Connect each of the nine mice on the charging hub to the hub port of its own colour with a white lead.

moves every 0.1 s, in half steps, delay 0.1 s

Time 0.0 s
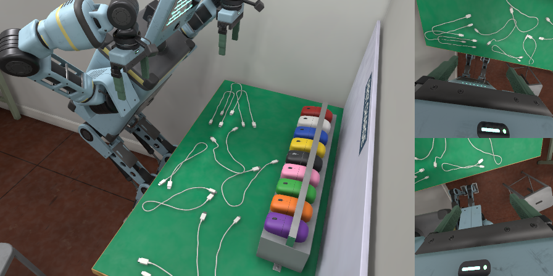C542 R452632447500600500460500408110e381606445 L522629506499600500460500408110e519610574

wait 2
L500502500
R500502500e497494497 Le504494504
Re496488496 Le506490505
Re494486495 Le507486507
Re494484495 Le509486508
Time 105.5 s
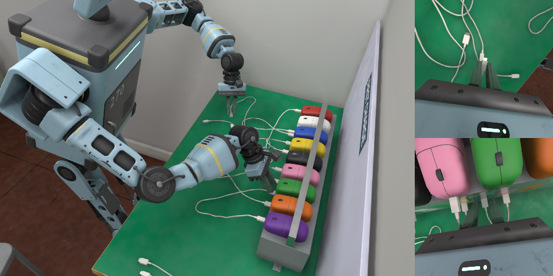C542 R560708424552583481465500406025e471669388 L532712523505591459401500489011e485636602

R487462507500466503500 L559448470499464499500
R489474506500462503500 L563452469499464499500e533490476
R489480506501462501500 L566456468499464499500
R489484503501462501500 L566460468499464499500
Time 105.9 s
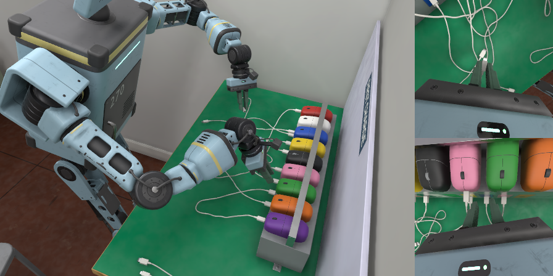C542 R558700426553584495490500400025e469667380 L545701516516591461407500463011e492634597

R490482505500462500500 L566464468499464499500
R489486506499460501500 L566472468499464499500
R486488506500460503500 L566476468497464497500
R486488506501462501500 L563482471497464497500
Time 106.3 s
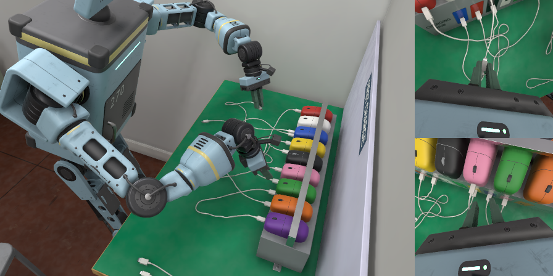C542 R555696427552585510519500402025e467665374 L559694510526590466420500440011e500635588

R485488505501462501500 L560486471499462499500e535496454
R482488508500462503500 L557492474499462499500
R480490506499462501500 L555498477499464499500
R480492506499462501500 L549506480499464499500
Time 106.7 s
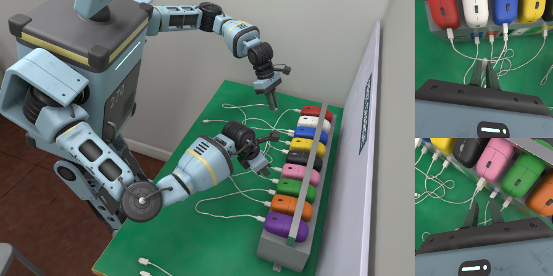C542 R551694428546585524546500411025e465662369 L572692504535590473439500420011e507635578

R479490505499460501500 L546512480500464497500
R478490506499460501500 L545522482500472497500
R478494506501462501500 L541532483500482497500
R478494506501462501500 L529532489
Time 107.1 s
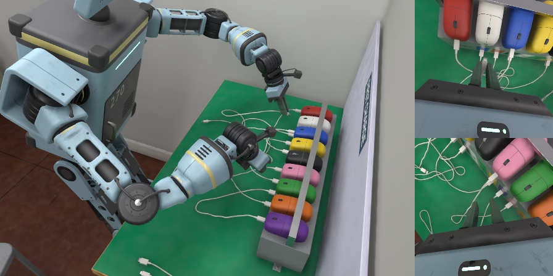C542 R547692430537586535570500428025e465660366 L582696500541589481459500409011e512638568

R475494506499462501500 L515524495500496500500
R473494508499462501500 L507512498
R472496506499462501500
R470498505499460501500e503488494
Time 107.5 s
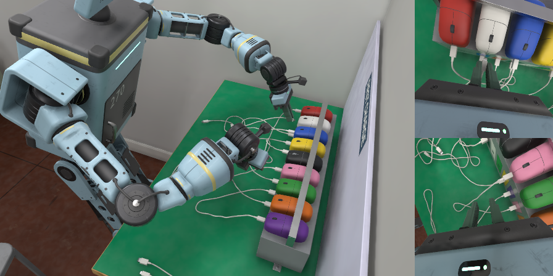C542 R541691431525586544587500451025e465659365 L585700499542589483462500408011e513640566

R470498505499460501500e504488496
R469498507499462501500e503492500
R468500508499462499500e501496501
R469500507499462499500
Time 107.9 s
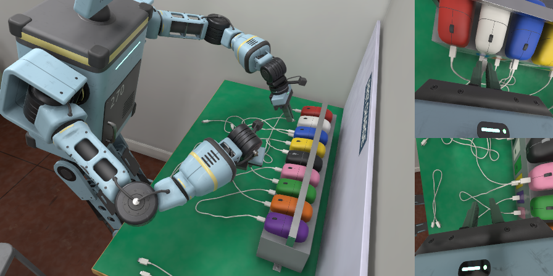C542 R535690432511587548598500478025e465657365 L585700498542589483462500408011e513639565

R468502505499462501500
R466502507499462501500
R466502507499460501500
R465502505500460500500
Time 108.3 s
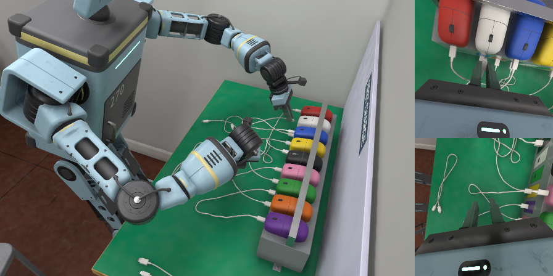C542 R527691434497588548600500507025e466656366 L585700498542589483462500408011e513639565

R463502507499462499500
R462506505497462500500
R463506507497462500500
R463506507500462500500
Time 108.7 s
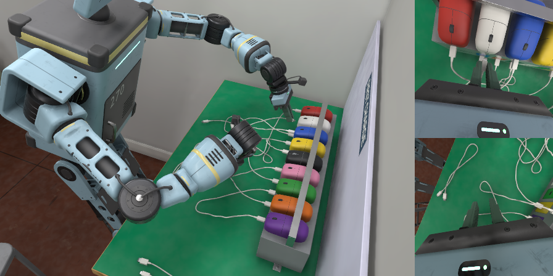C542 R520691435483588544594500535025e467656367 L585700498542589483462500408011e512639565

R462506505500462500500
R460508504499462499500
R462508505499462499500
R462508505500460500500
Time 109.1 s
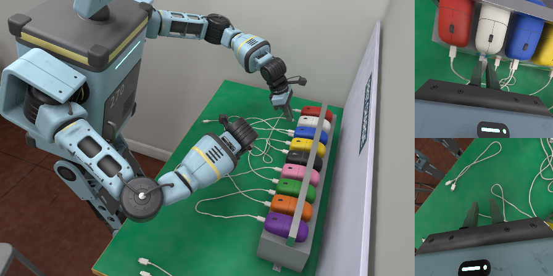C542 R511693436473589537580499560025e467657368 L585700498542589483462500408011e512639565

R462510505499460501500
R462510505499462499500
R463510504499462499500e506494503
R462512502499462499500e510480498
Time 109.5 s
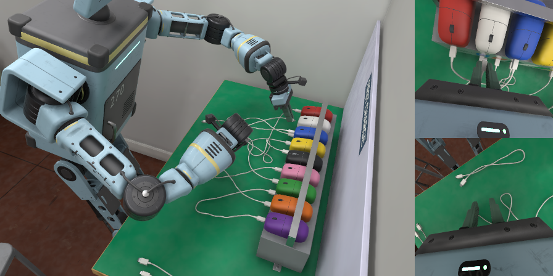C542 R503695437464589527559500581025e469657369 L585700498542589483462500408011e513639565

R463512504499462499500e511480500
R463512504499462499500e507492504
R463514504500462500500e510490504
R463512504501462499500e511480503
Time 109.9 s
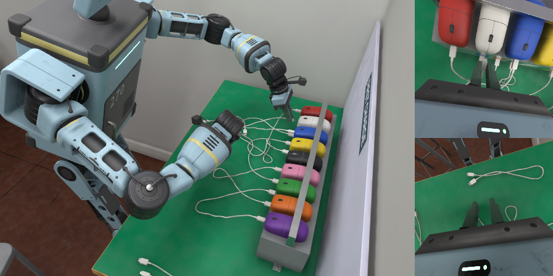C542 R495698438458590515534500594025e471654370 L585700498542589483462500408011e513639565

R465514502501462499500e509488505
R466514504499460499500e510492510
R465516505499460499500e514484511
R466516504501462499500e513484510
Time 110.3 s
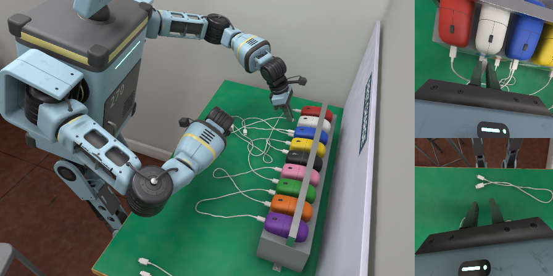C542 R487701438456590502505500600025e473651371 L585700498542589483462500408011e513639565

R468516502501462499500
R469518501500462500500
R470516502499462499500e513494515
R472518504500462497500e516482515
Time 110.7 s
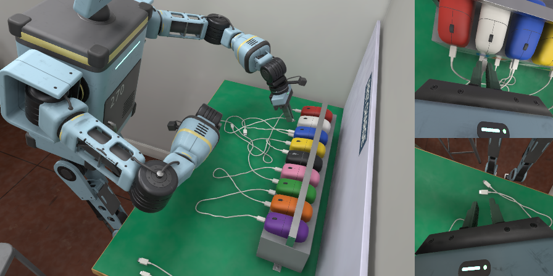C542 R480705439458590490477500597025e475650374 L585700498542589483462500408011e513639565

R473520502501462499500e513488515
R472520504501462499500
R470524502501462499500
R469528504500462500500
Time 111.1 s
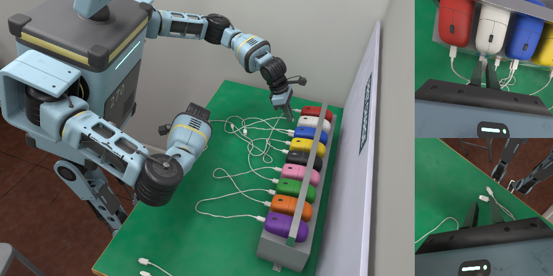C542 R474709439464591479450500587025e477649377 L585700498542589483462500408011e513639565

R469532504500462500500
R472538504501468499500
R475540504501474499500
R484536502500486500500
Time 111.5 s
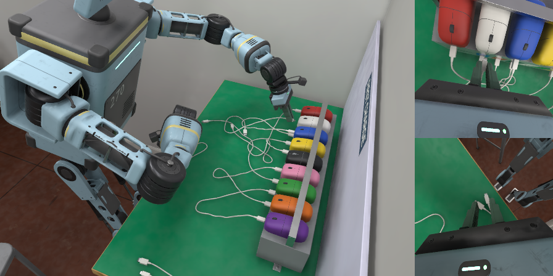C542 R468717440471591471429500571025e477653381 L585700498542589482462500408011e513639565

R493526502500494500500
R497514500
hold
hold
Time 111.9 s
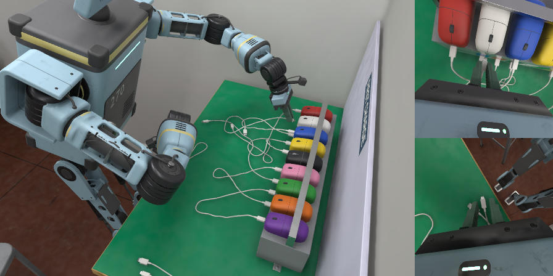C542 R466721440473591470426500567025e477655382 L585700498542589482462500408011e513639565

R500500500
hold
L506500497
L513498493
L517498491
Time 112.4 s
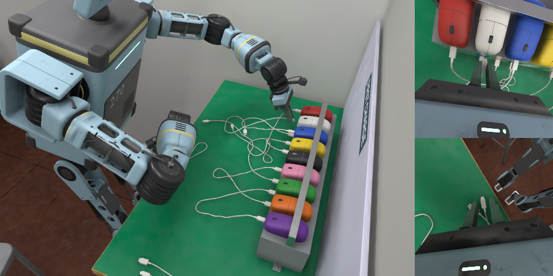C542 R466721440473591470426500567025e477655382 L587700498542589482462500408011e513639564

L517498494
L514498494
L514498494
L518498492
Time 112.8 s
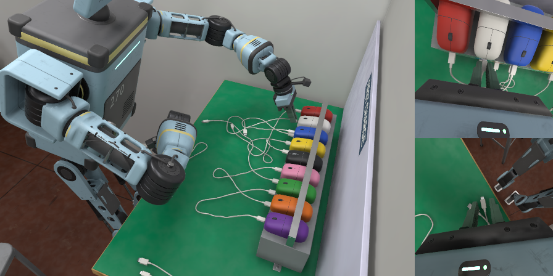C542 R466721440473591470426500567025e477655382 L589700497541589483462500408011e514640561

L521498490
L521498490
L527498489
L528498488497500494500
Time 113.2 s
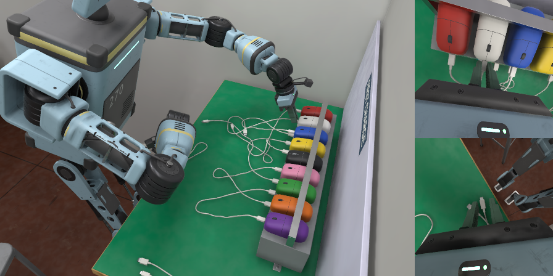C542 R466721441473591470426500567025e477655382 L590700497540590484462500408011e515640559

L524498489
L511498494e499494510
L497498500
L496498502
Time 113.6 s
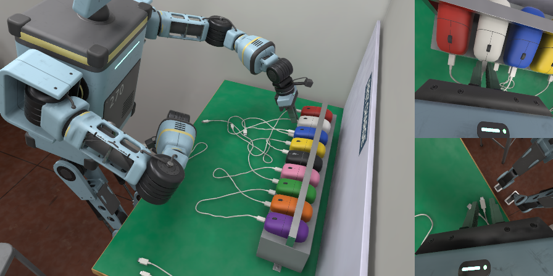C542 R466721440473591470426500567025e477655382 L589700497541590483462500407011e515639561

R500500500
hold
hold
L500500500
hold
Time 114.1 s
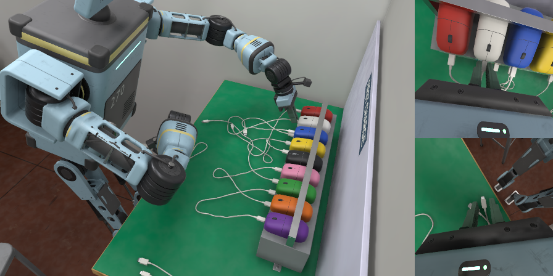C542 R467721440473591470426500567025e477655382 L589700497542589483462500407011e514639562

hold
hold
R500486497500502500504 L499500501500500500516
R498470493500506500500 L496498502500500500519
R498456476499516501500 L490486505
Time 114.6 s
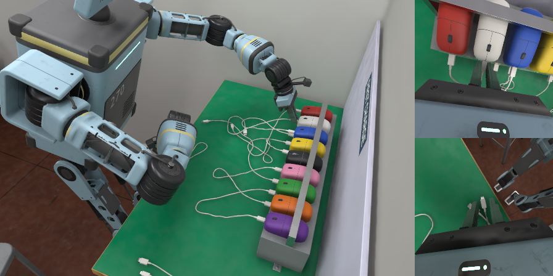C542 R466719440472591470427500568029e477653381 L589700497542589482462500407019e514639562

R496450458497528503500 L485474505500504500500
R496452441497534503500 L476468508500516500500
R492462429497534503500 L466470509500526500500
R493470420496534504500 L464474512499532499500
